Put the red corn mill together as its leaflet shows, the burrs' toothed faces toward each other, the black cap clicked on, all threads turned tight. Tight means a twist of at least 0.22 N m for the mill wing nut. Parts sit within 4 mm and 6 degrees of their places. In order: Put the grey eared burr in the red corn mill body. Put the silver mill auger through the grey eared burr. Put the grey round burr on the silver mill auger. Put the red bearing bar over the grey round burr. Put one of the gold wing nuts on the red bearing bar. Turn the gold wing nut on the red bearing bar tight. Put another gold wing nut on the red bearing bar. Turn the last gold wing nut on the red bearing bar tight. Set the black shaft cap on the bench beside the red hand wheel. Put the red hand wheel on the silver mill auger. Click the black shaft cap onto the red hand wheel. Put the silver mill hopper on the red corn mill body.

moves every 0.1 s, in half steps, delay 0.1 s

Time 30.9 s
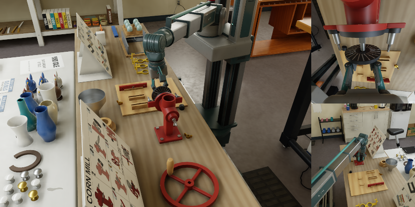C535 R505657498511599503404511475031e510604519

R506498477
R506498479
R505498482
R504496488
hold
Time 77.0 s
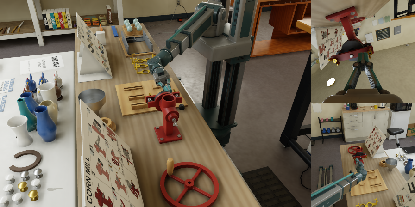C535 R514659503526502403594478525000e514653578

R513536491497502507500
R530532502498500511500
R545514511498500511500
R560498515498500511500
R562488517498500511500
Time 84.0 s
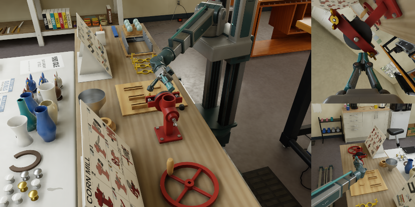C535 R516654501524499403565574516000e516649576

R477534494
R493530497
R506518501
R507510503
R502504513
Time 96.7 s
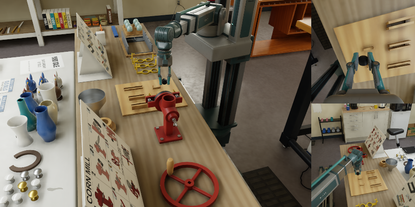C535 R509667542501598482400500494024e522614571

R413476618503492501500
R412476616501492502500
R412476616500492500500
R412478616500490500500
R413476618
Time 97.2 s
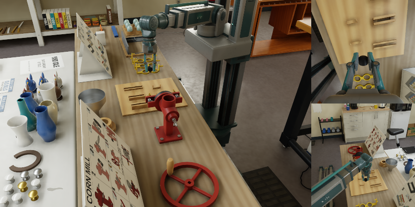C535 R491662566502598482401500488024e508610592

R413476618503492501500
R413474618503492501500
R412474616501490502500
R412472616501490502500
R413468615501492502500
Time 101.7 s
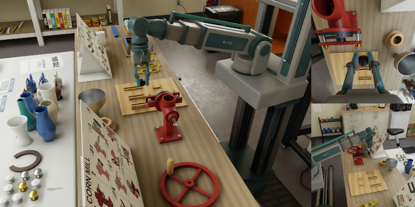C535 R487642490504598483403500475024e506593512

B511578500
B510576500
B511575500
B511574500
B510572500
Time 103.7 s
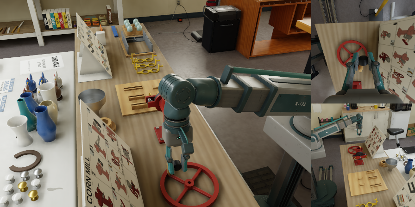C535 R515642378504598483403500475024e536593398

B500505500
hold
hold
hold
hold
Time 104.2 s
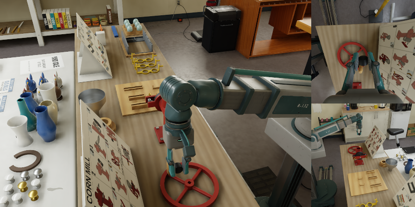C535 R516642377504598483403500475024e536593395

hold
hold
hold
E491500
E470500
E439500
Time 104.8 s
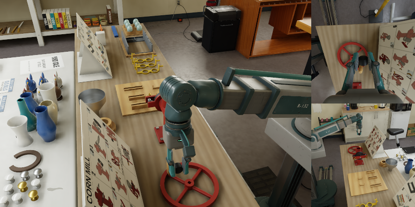C535 R516642377504598483403500475024e536593395

E406500
E376500
E354500
E340500
E336500
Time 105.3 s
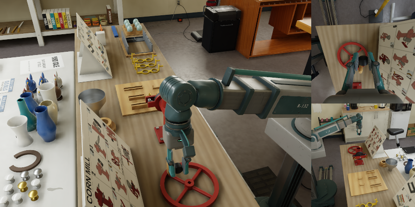C535 R516642377504598483403500475024e536593395

E342501
E358501
E383500
E415500
E450500
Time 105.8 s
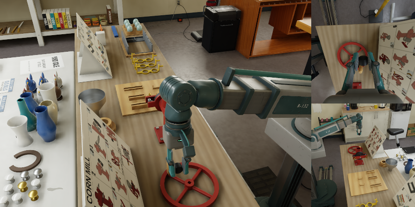C535 R516642377504598483403500475024e536593395

hold
hold
hold
hold
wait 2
R494508521
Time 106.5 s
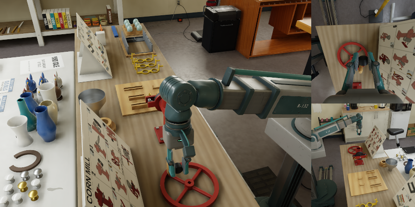C535 R516642377504598483403500475024e536593395

R486516545
R476530579502500499500
R468540603
R463548620504498500500
R461554629
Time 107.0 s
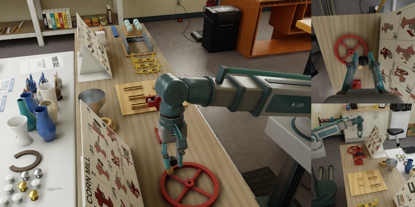C535 R513646387504598483403500475024e534596404

R462558630
R464564627
R467576619
R472592607
R478608591500502500500
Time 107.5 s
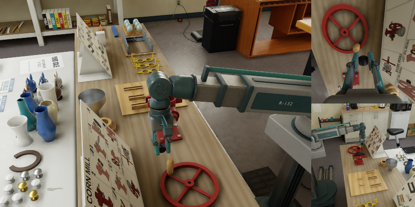C535 R505660415505599484403500474024e527606425

R487618573498502501500
R492612551
R496598533
R499572516
R499550507
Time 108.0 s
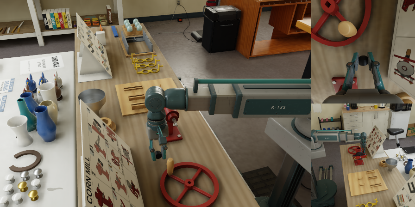C535 R502682428504598483403500475024e525625437

R499528503
hold
R500504500
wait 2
R500500500500500500522
hold
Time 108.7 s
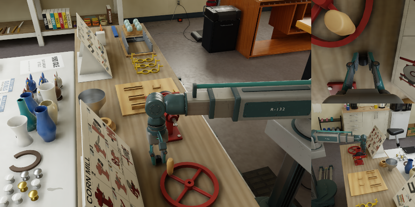C535 R502687428504599483403500475024e525630438

hold
hold
hold
hold
R500488500
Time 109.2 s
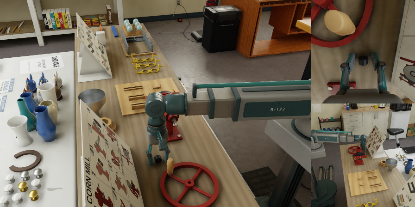C535 R502687428504599483403500475047e525630438

R498470505
R502444504502506499500
R507420501507518496500
R520412490512536497500
R537418480518556496500
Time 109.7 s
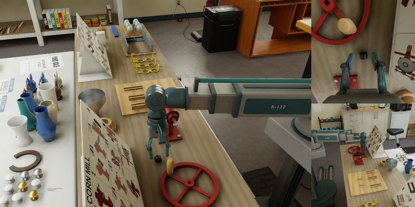C535 R503678429504599485402501480047e525624438

R553436472518572496500
R564454466518580496500
R570470466514584497500
R572482465511584499500
R570492461509586500500
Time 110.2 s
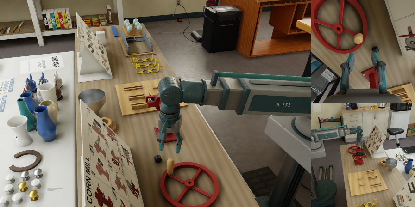C535 R514667423502600496405503531047e536613429

R566500458506586499500
R558508451506586499500
R549518445504586500500
R536526438503584501500
R524534430501582502500
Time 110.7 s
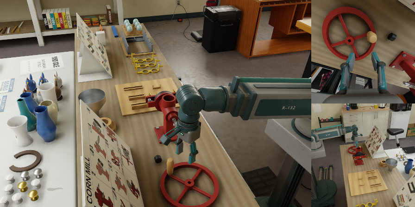C535 R526667415500600500435500576047e550613419

R514534433500572500500
R508528443500556500500
R503520461498538501500
hold
R500504491
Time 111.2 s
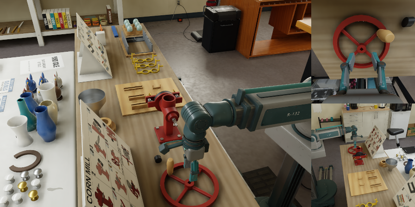C535 R529673402500600501477499597047e553618409

hold
hold
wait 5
R500514500500502500500
R500530500
R500544500
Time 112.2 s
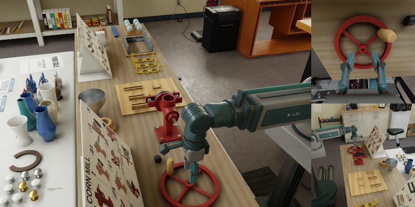C535 R529674401499600500481500598047e553619409

R500550500501502497500
R499546498
R499542498499502498500
R499526498500502500500
R500514500
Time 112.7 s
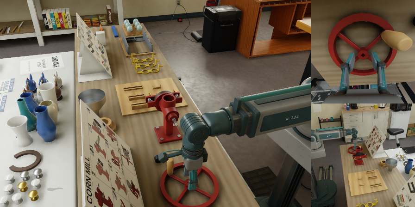C535 R529683401500600500482500598047e552626408

hold
hold
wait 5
R500500500500500500460
R500500500500500500460
R500500500500500500460
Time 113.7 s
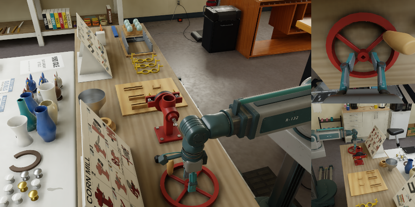C535 R529685401500600500483500599046e552628408

R500500500500500500460
R500500500500500500467
hold
R500488500
R500470500
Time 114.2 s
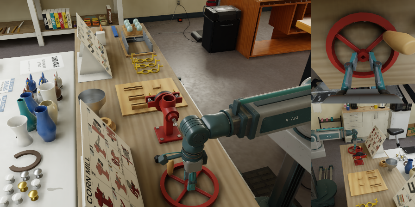C535 R529685401500600500483500599032e552628408

R501444502504494498500
R502424508509484496500
R501420515519468489500
R500424522527452482500
R500438527535440476500
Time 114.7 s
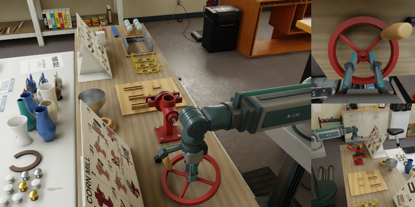C535 R529674402504600506472495596032e551620407

R501452529539434474500
R500464531540432473500
R500470531540430473500
R498472532541430471500
R498472532541432471500
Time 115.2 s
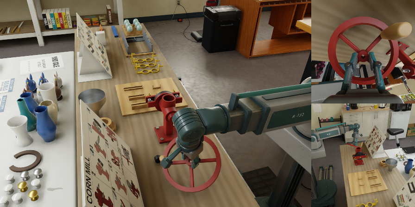C535 R529666409511592537429482568032e545615398

R497474530542434468500
R497474530542434468500
R496476529543436465500
R496476529545438465500
R495478527546440462500
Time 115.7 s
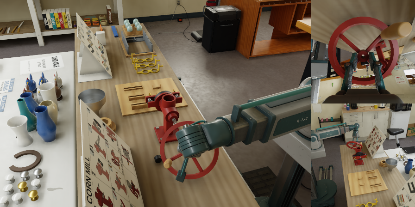C535 R528661415506575566403488522032e546619389

R497480526549444458500
R498482523550448456500
R499484521553454454500
R500486518555458453500
R499490516557462452500
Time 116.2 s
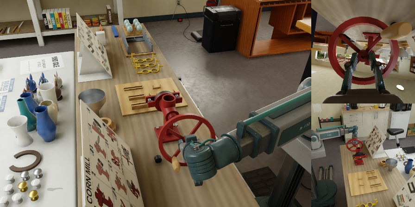C535 R527658420495547588403519485032e551629383

R498496519558464449500
R499506521559466449500
R496514529558470449500
R492520542553472454500
R489518550540480465500
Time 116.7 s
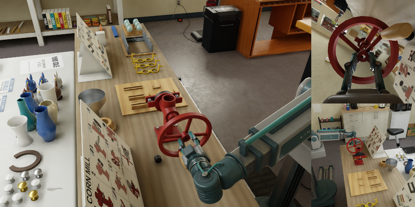C535 R527659425483512598423560479032e557645382

R487512555525486479500
R491504545513494491500
R494498528
hold
hold
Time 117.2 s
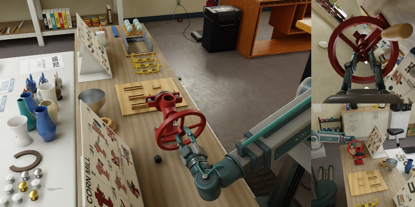C535 R525662434476500597433572483032e559654390

hold
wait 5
R500496500495506498500
R499494498489512496500
R499494498482518495500
R496494497479522494500
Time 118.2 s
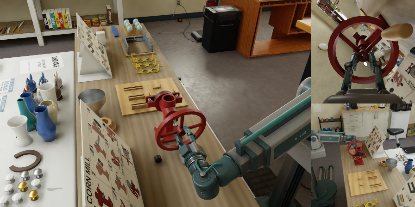C535 R524661434480505598433572483032e558653390

R497494499482522495500
R497494499485520496500
hold
hold
hold
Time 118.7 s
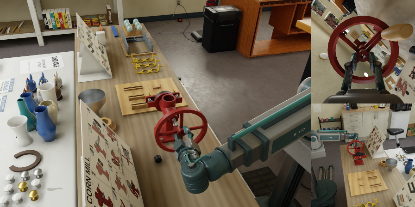C535 R524661434493517598433572483032e550646389

hold
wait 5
R489486501503500496500
R480478505505500491500
R477476511
R482484518
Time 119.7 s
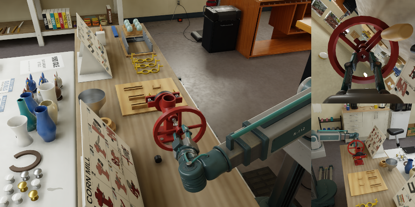C535 R522659434494517598435574483032e548645389

R491492522
R494494523
R494496523
R495496522
R496496515
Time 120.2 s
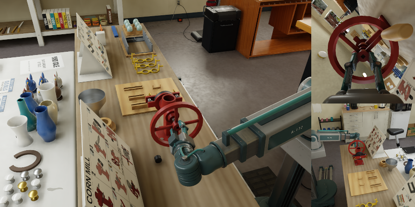C535 R520658438494516598436575484032e546644392

hold
R501496502
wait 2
R499498507
R496498515
R495498522
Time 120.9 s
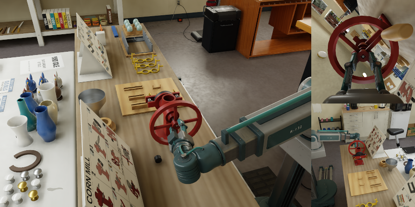C535 R519658440494516598436575483032e546644394

R495496522
hold
R499496507
R501496502503500501500
hold
hold
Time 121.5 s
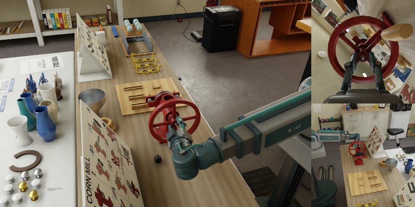C535 R518658444494516598436575483032e545644397

hold
R501500502500500500512
hold
hold
hold
hold
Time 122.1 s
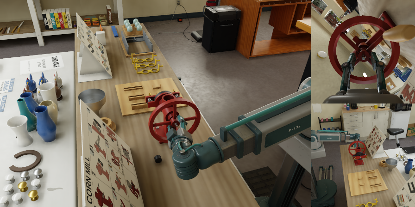C535 R519658444494516599436575484044e545644397

hold
R501498488
R501496470
R499500447495502507500
R490510429484506517500
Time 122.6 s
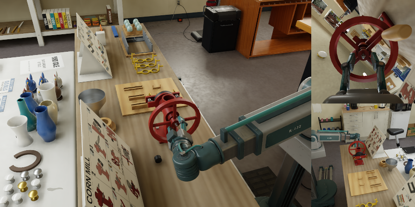C535 R519658441493516598436575484044e545644396

R480528423469510533500
R468546426458514545500
R461562439450516556500
R457572448445518560500
R455576458446518562500
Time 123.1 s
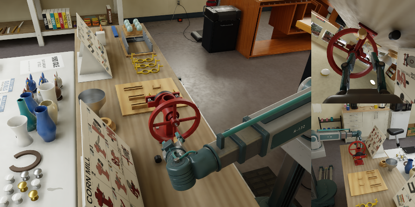C535 R514664428494534594419554475044e540641386

R457576463447516560500
R464568471452514552500
R472554478460510542500
R480536486474508528500
hold
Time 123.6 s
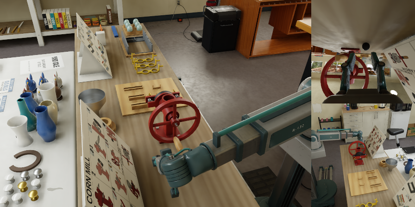C535 R506679421483562577403506475044e537641387

hold
hold
hold
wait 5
R498510510
R495518518498498501500
